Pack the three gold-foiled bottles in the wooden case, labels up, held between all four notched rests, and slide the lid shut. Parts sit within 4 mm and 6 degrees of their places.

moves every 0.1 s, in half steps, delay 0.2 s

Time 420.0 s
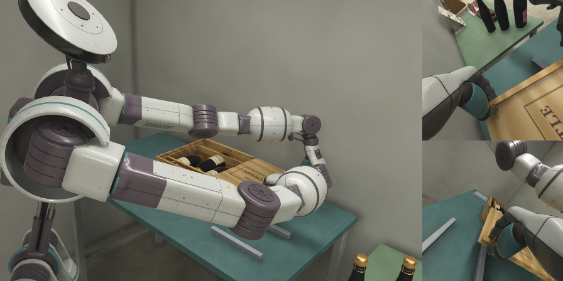C522 R564703584478595523435469569011t522543653i529575655m506576655e533639468 L610704626478595523435469570012t520458653i529426654m506425654e499635614

R494500494 L489502491
R493498493 L490502489t506477492i500513496m500506498
Re503494495 L491500495
R499498502502498501500 L494502501499498502500
R504498505501496498500 L495500509499496502500
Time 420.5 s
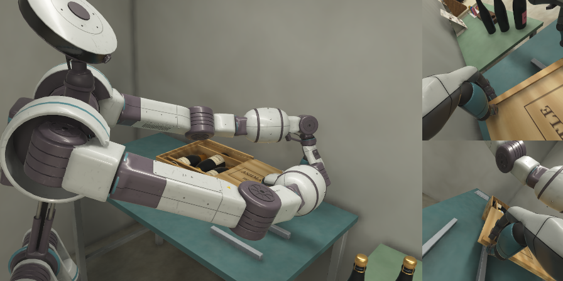C522 R562703583479596521435471570011t522543653i529575655m506575655e533639466 L608704625480596522435471570012t520458653i529426654m506425654e496638617

R505500508500496500500 L496502510502496501500
R505500508502496501500 L496502510502496501500t505478492
R505496508502496501500t497517494 L496500510502496501500i500512496
R505498508 L496500510
R506498509500498500500 L496500510502496501500
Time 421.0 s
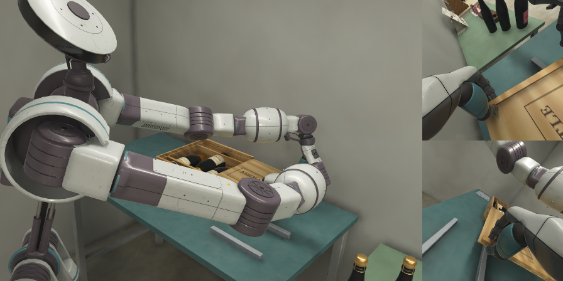C522 R562703584479596521433470568011t523543653i529575655m506575655e533638469 L607705627479596521433471568012t521458653i529426654m506425654e495638618

R506498509500496500500 L499500509
R506498509 L498500511500496500500
R505498508503496499500 L497500508
R505498508 L495502509502496501500
R504498509500498500500 L496502510
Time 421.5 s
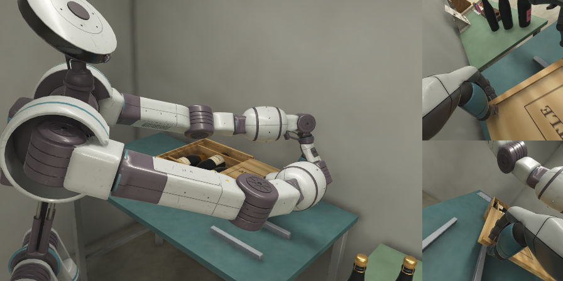C522 R564703586478596520431471566011t522543653i529575655m506575654e532637474 L607704630479596520431471566012t521458653i530426654m506425654e495637618

R505498508500498500500 L496500510501496503500
R502498508 L495500509
R497498508502498501500 L491500506
R494498510 L490500505
R492498509 L490500505502500501500
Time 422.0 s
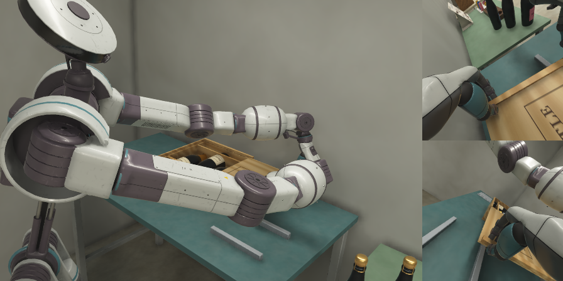C522 R564703588478596520430471564011t522543653i529575655m506575654e532637478 L607704634478596519429471565012t521458653i530426654m506425654e495636619

R492498509 L491502504
R494498506 L492502502
hold
L497500498
hold
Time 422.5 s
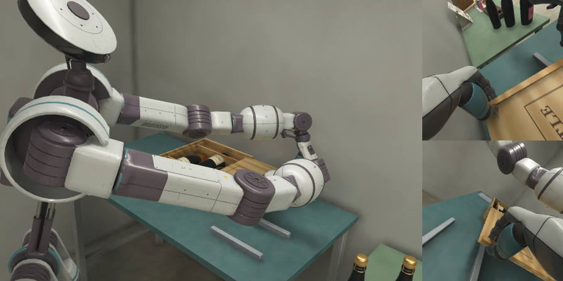C522 R562703590477595519429470564011t522543653i529575655m506575654e531638479 L605705636478596520429470564012t521458653i530426654m506425654e493638621

hold
R493500507 L491500504t506480493i500511496m499505498
R482500517t496514496i501489497 L480500513t506483495i500509497m499504499
R471500527502500501500t496512496i501490497m500494497 L469500523t506485496i500508498m500503499
R466498533t496511497i500491498e499502509 L463500529502500501500t505486496i500507498m500502499
R460498539t498510497i499492498m500495498e498500511 L456500536t504487496i500506498
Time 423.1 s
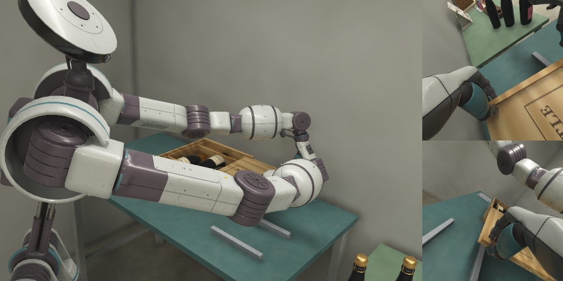C522 R561703591477595520429470564011t522543653i530575655m506575654e531638480 L603705637478595520430470564012t521458653i530426654m505425654e491639623

R452498543i499493498e496504514 L450500539t503488496i500506498
R447498547t499510497e495506516 L445498543
R445500551m500496498e493506519 L443500547t503489497i500506498
R444500552e492508521 L442500549
R442500551t499509497e491508523 L442500549e445504546
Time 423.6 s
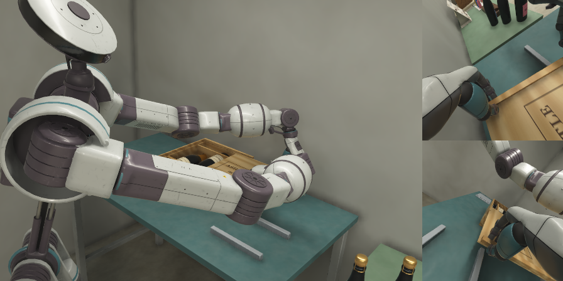C522 R550703601477595520429470564012t520542654i530574655m506575654e530639483 L592704647478595521430470564013t522459653i530425655m505425654e479644635

R443500550e490506524 L442500549i500505499m501502500
R442498551e490506527 L442498549t502490498
R443500550i500494498e489506529 L442500549
R442500551t500509498e488506530 L442500549m500503499
R443498550e487504532 L442498549
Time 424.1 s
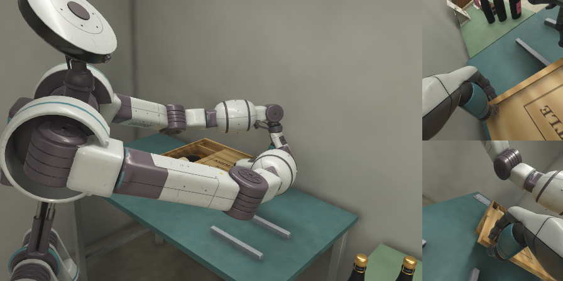C522 R536703614477595520429470564012t520542653i530574655m506575654e528640489 L578704660478595520430470564013t523458653i530424655m506424655e466645646

R443500550e484504533 L442500549
R443500550e485504535 L442500549
R445500551e485504535 L444500548
R452500543e485504531 L451502540
R466498533e488502523 L464498532
